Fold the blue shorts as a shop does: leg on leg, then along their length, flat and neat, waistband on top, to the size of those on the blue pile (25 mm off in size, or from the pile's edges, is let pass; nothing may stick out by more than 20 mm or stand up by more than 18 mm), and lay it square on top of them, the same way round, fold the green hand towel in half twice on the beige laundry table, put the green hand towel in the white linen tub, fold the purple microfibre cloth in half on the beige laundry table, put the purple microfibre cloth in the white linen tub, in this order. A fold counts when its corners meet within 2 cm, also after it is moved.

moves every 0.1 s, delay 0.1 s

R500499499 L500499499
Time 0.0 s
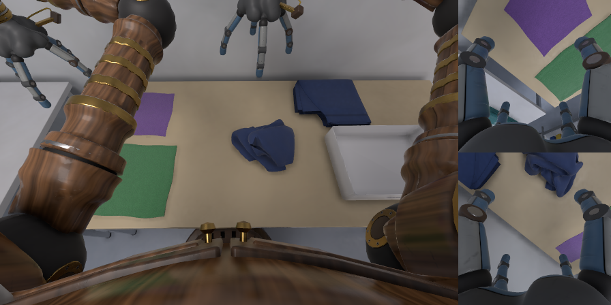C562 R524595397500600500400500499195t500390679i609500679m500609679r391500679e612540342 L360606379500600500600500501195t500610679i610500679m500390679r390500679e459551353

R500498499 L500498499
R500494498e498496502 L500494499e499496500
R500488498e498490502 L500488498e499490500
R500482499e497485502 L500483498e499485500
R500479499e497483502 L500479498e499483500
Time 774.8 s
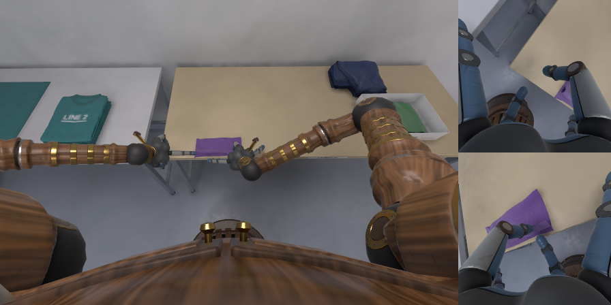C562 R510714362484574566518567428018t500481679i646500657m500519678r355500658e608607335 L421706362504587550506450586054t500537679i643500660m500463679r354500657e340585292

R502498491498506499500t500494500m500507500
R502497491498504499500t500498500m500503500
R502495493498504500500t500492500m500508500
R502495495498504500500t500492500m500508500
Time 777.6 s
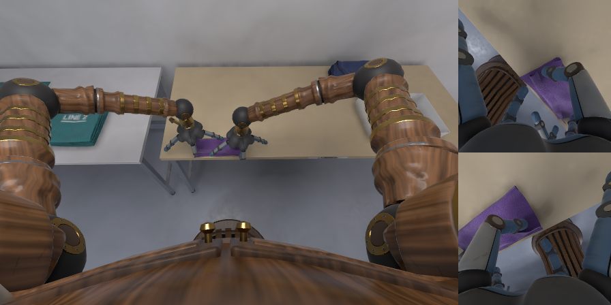C562 R514713367500600501522501402048t500466679i646500657m500534679r354500658e600585347 L457711372500600497479503598049t500534679i646500658m500466679r354500657e376586333

R502506498493499499500 L510512498496499499500
R501506498494500499500 L507512497497500499500
R501504498 L504508497
Re494500502
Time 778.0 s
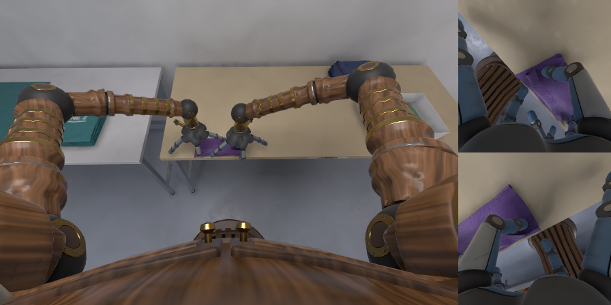C562 R515716366502600491522491403048t500466679i646500657m500534679r354500658e597588347 L461716372502600491478509597049t500534679i646500658m500466679r354500657e381591335

hold
hold
hold
hold
R500500496 L500499496
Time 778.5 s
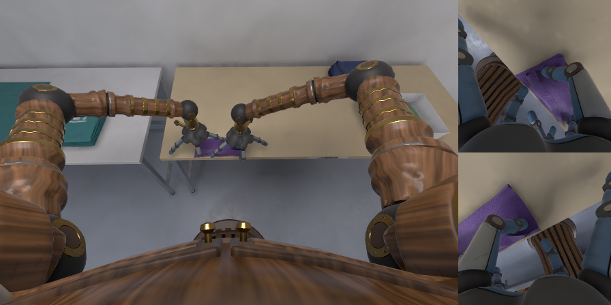C562 R515716366502600491522491403048t500466679i646500657m500534679r354500658e596587348 L461717372502600491478509597049t500534679i646500658m500466679r354500657e381592335

R499500494 L500499493
R499500492 L500499491
R500499492 L501499491
R501499492 L501499490
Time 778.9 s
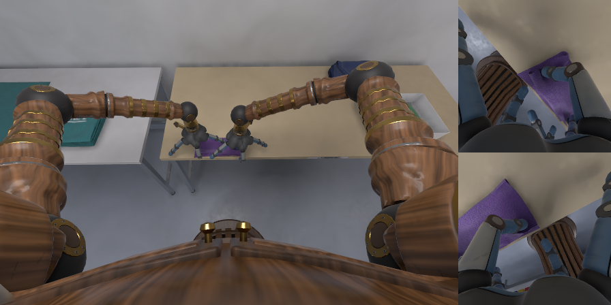C562 R515717363502600491522491403048t500466679i646500657m500534679r354500658e596588347 L460717369502600491478509597049t500534679i646500658m500466679r354500657e380592334

R501499492 L501500490
R501500491 L500500490
R501500490 L500499489
R501500490 L501499489
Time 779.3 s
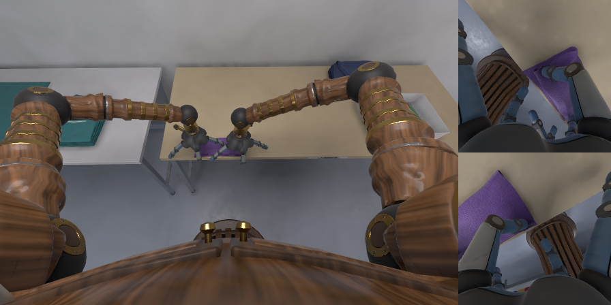C562 R515717360502600491522491403048t500466679i646500657m500534679r354500658e597588347 L460717365502600491478509597049t500534679i646500658m500466679r354500657e379593333

R501499491 L501499489
R501499491 L501499489
R501500491 L500500490
R501500491 L500500490
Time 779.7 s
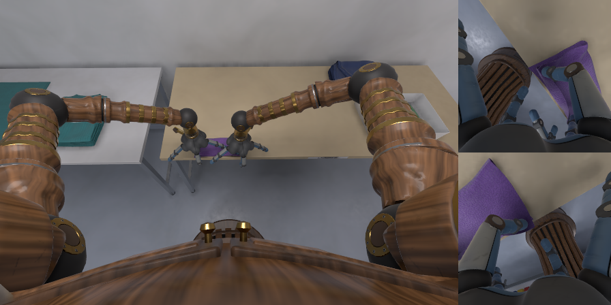C562 R515717357502600492522491403048t500466679i646500657m500534679r354500658e598588347 L461717361502600492478509597049t500534679i646500658m500466679r354500657e377593332

R501500492 L501499490
R500499493 L501499491e501499501
R500499494 L501500492
R501500496 L501499495
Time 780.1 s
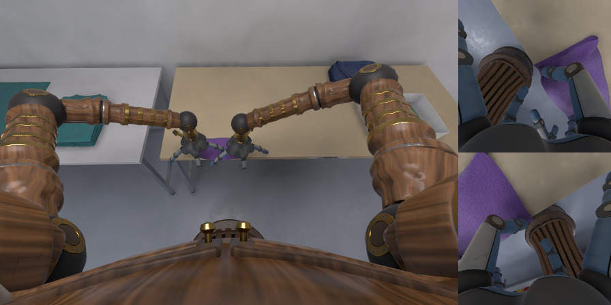C562 R515717354502600492522491403048t500466679i646500657m500534679r354500658e599589346 L461717357502600491478509597049t500534679i646500658m500466679r354500657e376593331

L500499498
R500499499
hold
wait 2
R501498496 L500499495
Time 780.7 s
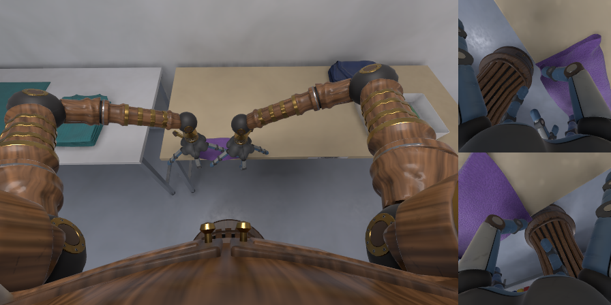C562 R515717353502600491522491403048t500466679i646500657m500534679r354500658e599589346 L461717356502600491478509597049t500534679i646500658m500466679r354500657e376593331

R501497493 L500499491
R500495492 L500499489
R500493493 L501499488
R501492495 L501498488
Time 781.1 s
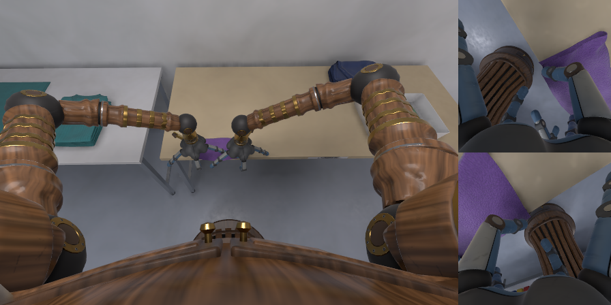C562 R515716351502600491522491403048t500466679i646500657m500534679r354500658e600588346 L460717354502600491478509597049t500534679i646500658m500466679r354500657e375593330

R501491496e499494502 L500496489
R500491498e498492503 L500492492
R500491500e499494502 L499489495
R500491504 L499488500
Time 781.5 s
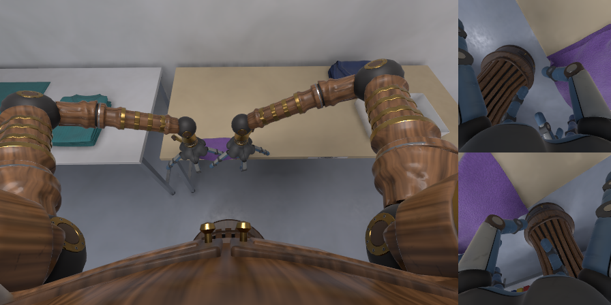C562 R515712350502600492522491403048t500466679i646500657m500534679r354500658e600585347 L460715349502600492478509597049t500534679i646500658m500466679r354500657e373592329

R501491507 L500488504
R501493509 L500489508
R501495509 L500490511
R500497509 L500493512
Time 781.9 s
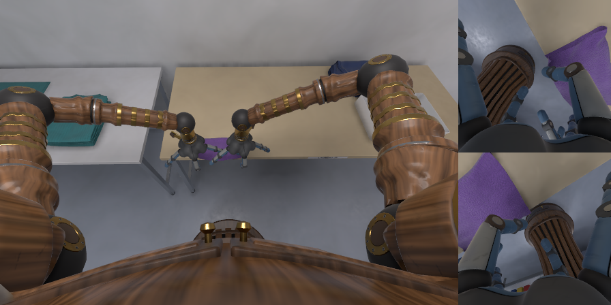C562 R515709353502600491522491403048t500466679i646500657m500534679r354500658e601583347 L460710351502600491478509597049t500534679i646500658m500466679r354500657e372589330

R500498509 L500496511
R500498509 L500497510
R501498509 L500497510e505496505
R501499509 L500498510
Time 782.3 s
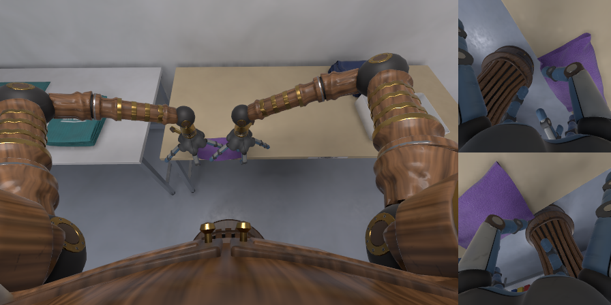C562 R515708357502600491522491403048t500466679i646500657m500534679r354500658e600582347 L460708357502600491478509597049t500534679i646500658m500466679r354500657e373587331

R500499508 L500498511
R500499508 L500498511
R500499508 L500498510
R500499508 L500499509
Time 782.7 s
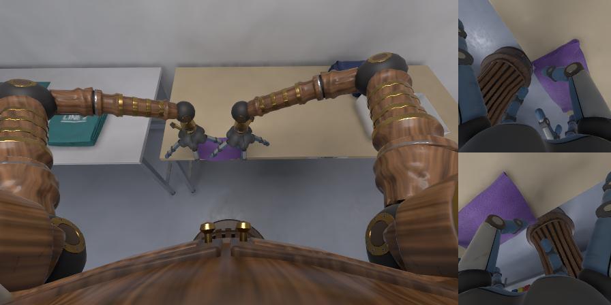C562 R515708361502600491522491403048t500466679i646500657m500534679r354500658e600582348 L460707362502600491478509597049t500534679i646500658m500466679r354500657e375586332

R500499506 L500499509
R500499504 L501499505
hold
R501499499
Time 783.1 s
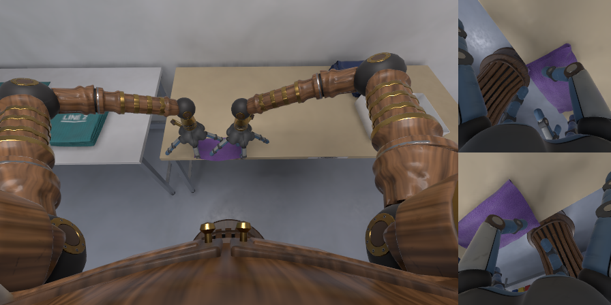C562 R515707364502600491522491403048t500466679i646500657m500534679r354500658e599582348 L460707365502600491478509597049t500534679i646500658m500466679r354500657e376586333

hold
L500500499
R500500498502500500500 L500500502
R500500497504500501500 L500500506
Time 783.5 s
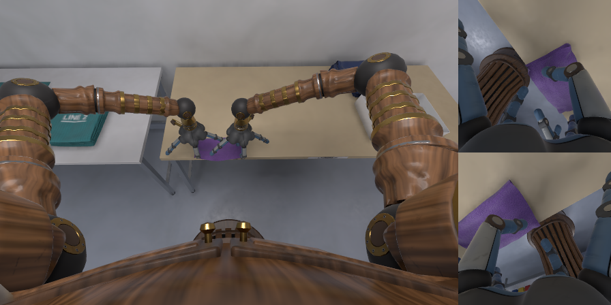C562 R515707365502600491522491403048t500466679i646500657m500534679r354500658e599582348 L460707366502600491478509597049t500534679i646500658m500466679r354500657e376586333

R500500497505500501500e502497500 L500501507501500500500
R500500496506500502500 L499502506502500500500
R500500496507500502500 L499502506502500501500
R500501495508500502500 L499502506502500501500
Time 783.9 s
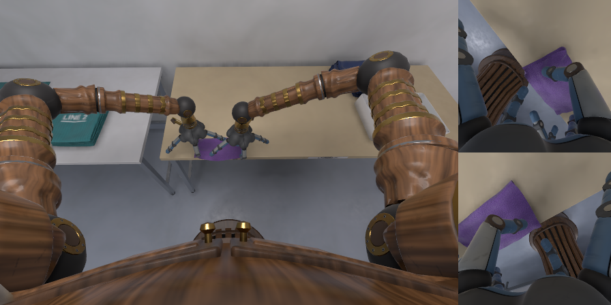C562 R515708364501600499522499403048t500466679i646500657m500534679r354500658e601581347 L459708369502600492478508597049t500534679i646500658m500466679r354500657e376587333

R500501495508500502500 L500503506502500500500
R500501495509500502500 L500503505502500500500
R500501495509500502500 L499503504503500501500
R499501494509500502500 L499504503503500501500
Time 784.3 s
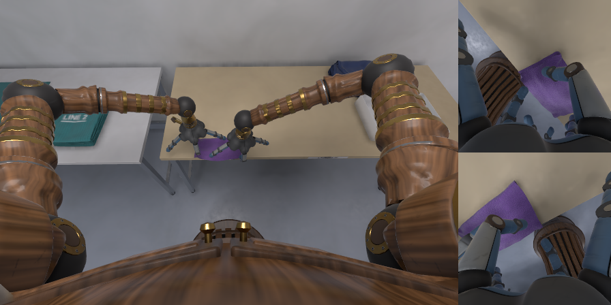C562 R515708363498599511522511403048t500466679i646500657m500534679r354500658e603582346 L459710372501600495478505597049t500534679i646500658m500466679r354500657e377587334

R499500494509499502500 L499505503503500501500
R500500495509499503500 L499506503504500501500e504502502
R500501495509500502500 L499507502504500501500e504502502
R500501495509500502500 L499507501504500501500
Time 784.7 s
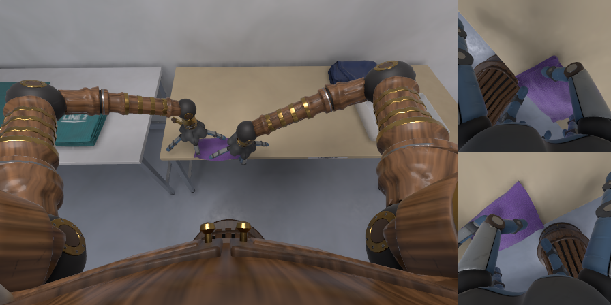C562 R514709361494597525522525406048t500466679i646500657m500534679r354500658e607586344 L459712374500600500478500598049t500534679i646500658m500466679r354500657e378588334

R499501496508500502500 L498507500504500501500
R500501496506500502500 L498507498504500501500
R500501497505500501500 L498506495504500501500
R500500497505500501500 L497504492505500501500
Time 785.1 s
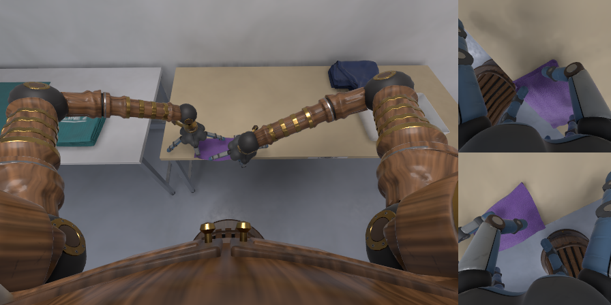C562 R514709360492593535521536409048t500466679i646500657m500534679r354500658e609591341 L458716375499600506478494597049t500534679i646500658m500466679r354500657e378590334

L497502490506500501500
L497500489506500501500
L497500489507500502500
L497500490508500502500
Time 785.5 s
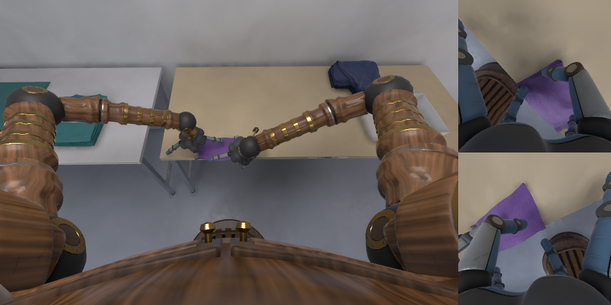C562 R513709360491591539521540411048t500466679i646500657m500534679r354500658e609593340 L456717371497599514478486597049t500534679i646500658m500466679r354500657e375591331

L497500490508500502500
L497501490508500502500e499505497
L498502491509500503500
L499503492510500503500
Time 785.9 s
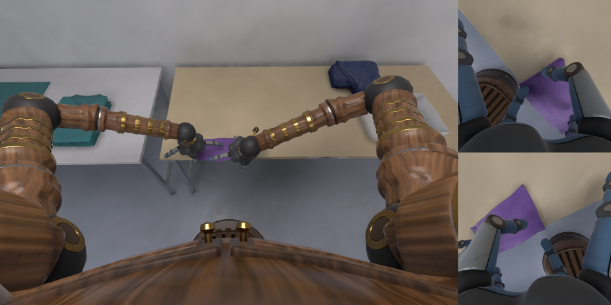C562 R514709360491591539521540411048t500466679i646500657m500534679r354500658e609593340 L455717368495597526479474594047t500534679i646500658m500468678r354500657e373593329

R500500499 L499504492510500503500m501496502
L499505492509500503500m501494503
L500503493506500502500m502491504
L500501493m502488505
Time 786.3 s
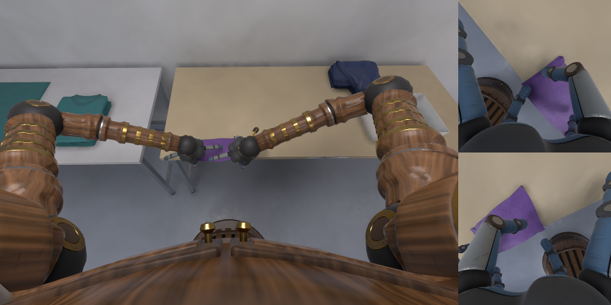C562 R513709360491591539521540411048t500466679i646500657m500534679r354500658e609593341 L454718365491592539480460589041t500534679i646500658m498474675r354500657e373598327

L500496492500500500500m502486506
L501490493498500500500m500496501
L501485495497500500500m500502499
L502482497496500499500m499504498
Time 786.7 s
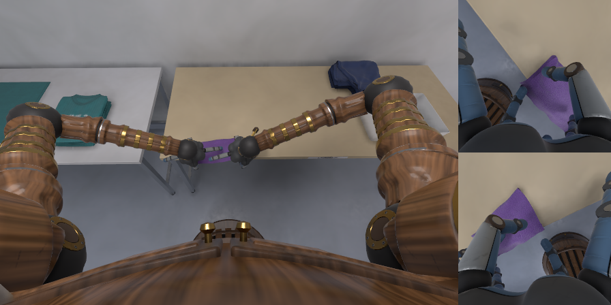C562 R514709360491592539521540411048t500466679i646500657m500534679r354500658e609593340 L454716362491591540480459589053t500534679i646500658m501462681r354500657e372598326

L501483500496500499500
L501487502496500499500
L501493501m500501500
L500497501499500500500
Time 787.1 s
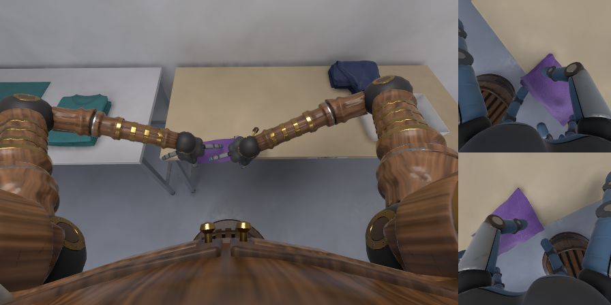C562 R513709360491592539521540411048t500466679i646500657m500534679r354500658e609593340 L455710362492594534479465591049t500534679i646500658m500465679r354500657e370592327

L500499499
hold
R500499500 L500499499
R499500504498500499500 L500500503498500499500
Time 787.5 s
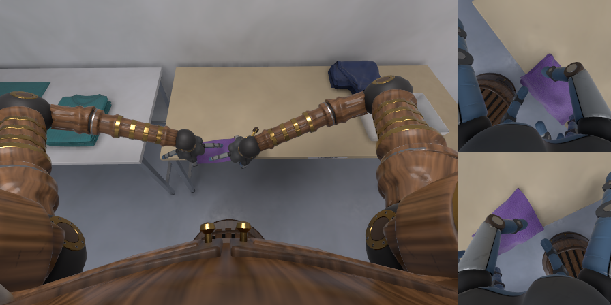C562 R513709360491592539521540411048t500466679i646500657m500534679r354500658e609593340 L455709362492594533479466592049t500534679i646500658m500466679r354500657e370591328

R497500509495499499500 L500500507496500499500
R495501511493499498500 L499501509495500499500
R495501512492499498500 L499502510495500499500
R496502512492498498500e485484511 L500502510494500498500
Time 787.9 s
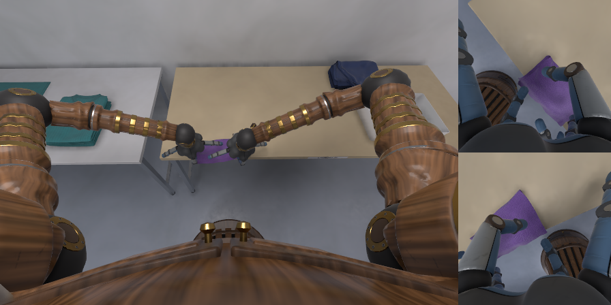C562 R512710364493595532523533408048t500466679i646500657m500534679r354500658e606590343 L454710366494596527479472594049t500534679i646500658m500466679r354500657e371589329

R496502513492498498500 L500502510494500498500
R496504512492498498500 L499505509494500499500
R497506511493499498500 L499507508494500499500
R498508509494499498500 L500509508495500498500
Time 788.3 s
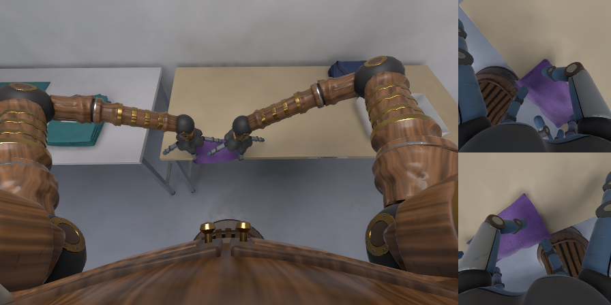C562 R510712370495598520526520406048t500466679i646500657m500534679r354500658e600584347 L454712370495598518479481596049t500534679i646500658m500466679r354500657e373587331

R499509507494499499500 L501511506496500498500
R500509504 L501510503
R501508500 L501507500
R501507498 L500505499
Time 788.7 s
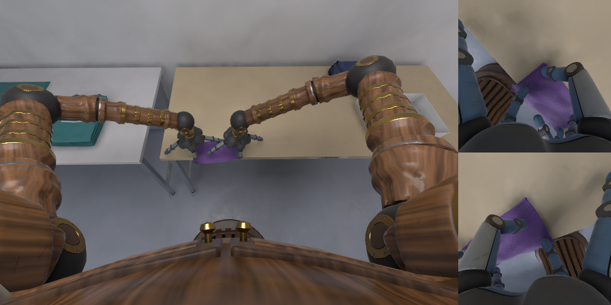C562 R510716372496599513528514405048t500466679i646500657m500534679r354500658e596585349 L455717372497599513478487597049t500534679i646500658m500466679r354500657e375589331

R501505499 L500504499
R501502500 L500502501
R501500501 L499501503
R501500502m500501501 L499501505
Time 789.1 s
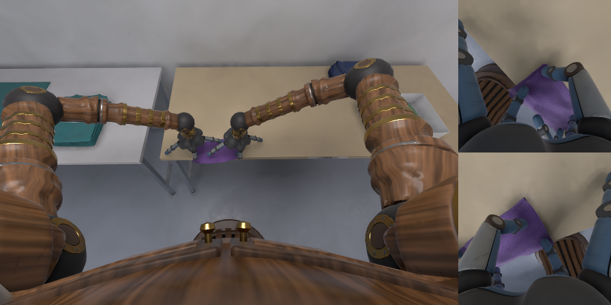C562 R510718372496599513527514405047t500466679i646500657m500533678r354500658e595586349 L454718373497599513478486597048t500534679i646500658m500467678r354500657e375591332

R501500502 L499501506m500498501
R501500502 L499500507
R501500502 L499500507
R501500502m501502501 L499501507
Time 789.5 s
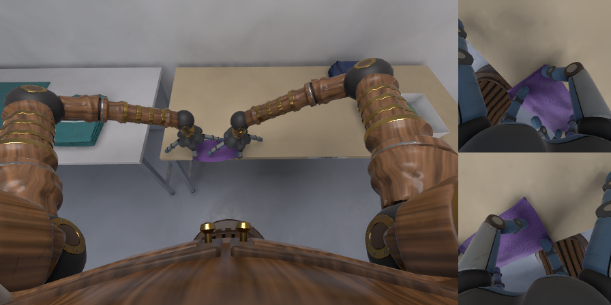C562 R510718373496599513527514405047t500466679i646500657m500533678r354500658e595586349 L454718376497599513478487597048t500534679i646500658m500467678r354500657e376590332

R502500502 L498501508m500497502
R502500502m501502502 L498500508
R502500503m501503502e496498502 L499501508m501497502
L499501507
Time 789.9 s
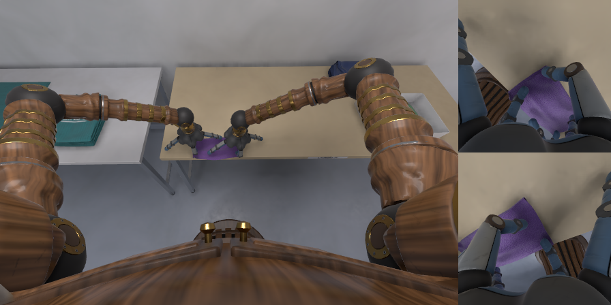C562 R510718375496599513527514405047t500466679i646500657m499533679r354500658e595586349 L453718379498599513478487597048t500534679i646500658m499466679r354500657e377590333

R501501502 L498501506
L498501506
R501501501m502503501 L499501505m501497501
hold
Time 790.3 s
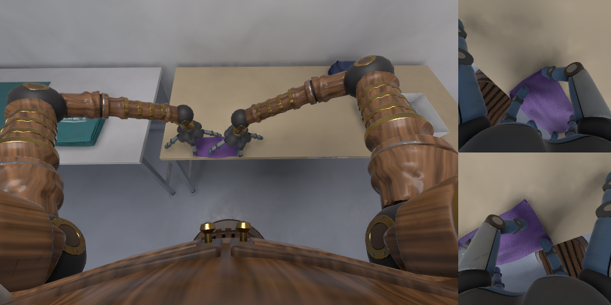C562 R511718376496599513527513405047t500466679i646500657m499533679r354500658e594585349 L453718382498599513478487597049t500534679i646500658m499466679r354500657e378590333

Rm503504501
Lm502498501
Rm503504502
hold
L500499499
Rm503504502 L500496498
Rm504504502 L500494496
L500493494m500501500
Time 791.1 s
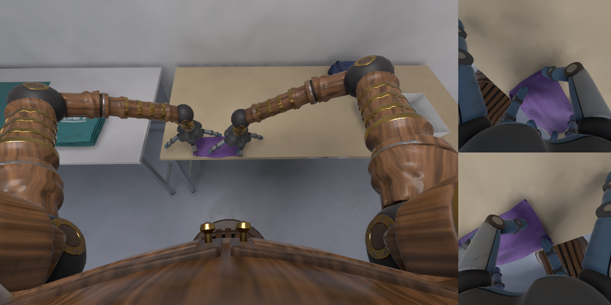C562 R511718376496599513527514405047t500466679i646500657m500533679r354500658e594585349 L453717382497599513478487597050t500534679i646500658m501464679r354500657e378589333

Rm502505502 L500495492
L501498490m499502499
L501501488e500499500
L500502488
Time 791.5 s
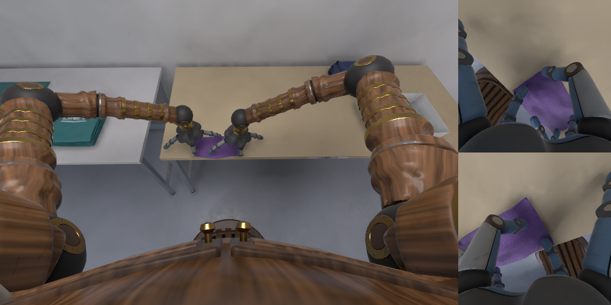C562 R511718376496599513527514405047t500466679i646500657m501533679r354500658e595585349 L453716379497599514478486597049t500534679i646500658m501465679r354500657e376588332

L499501489
Rm500505502 L500501488
L500501490
L500502491
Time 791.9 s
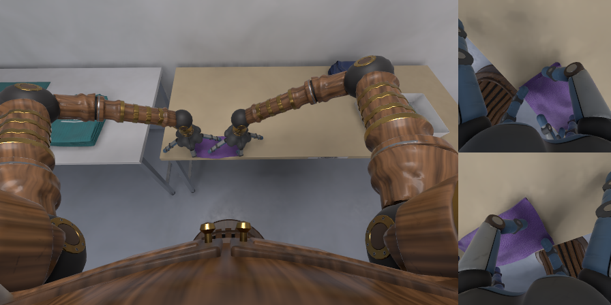C562 R511718376496599513527514405047t500466679i646500657m501533679r354500658e594585349 L453717374497599514478486597049t500534679i646500658m500466679r354500657e374589331

L499502492
L499502493
Rm500506502 L500502495
L501502497
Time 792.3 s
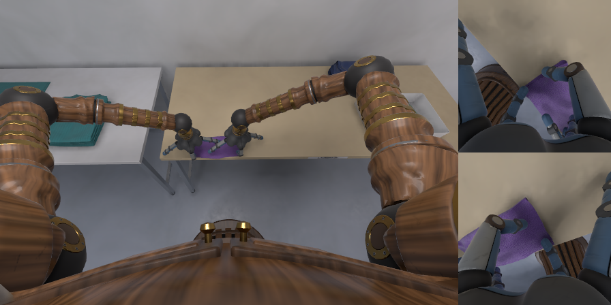C562 R511718376496599513527514405047t500466679i646500657m501533679r354500658e594585349 L452718371497599514478486597049t500534679i646500658m500466679r354500657e373590330

Rm499506502 L500502498
hold
Lm500498502
Lm500497502
R500501498500500500500 Lm500496502
hold
